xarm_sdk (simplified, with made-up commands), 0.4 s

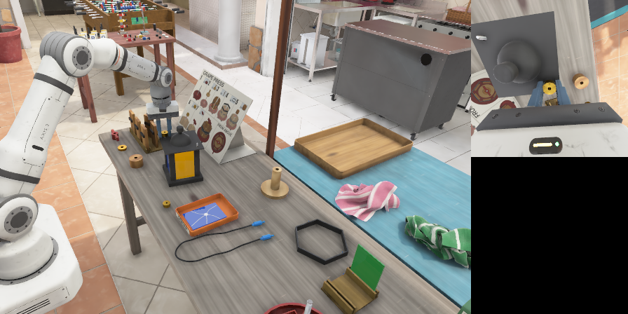R 603 264 171, 0 -1 -100, -95 32 0, 24. Camera 122 -787 810, 52 66 -55, 80 -60 4
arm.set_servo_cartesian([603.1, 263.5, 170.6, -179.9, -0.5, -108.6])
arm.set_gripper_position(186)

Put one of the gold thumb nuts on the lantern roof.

arm.set_servo_cartesian([603.2, 262.6, 170.5, -179.6, -0.1, -161.1])
arm.set_gripper_position(1)
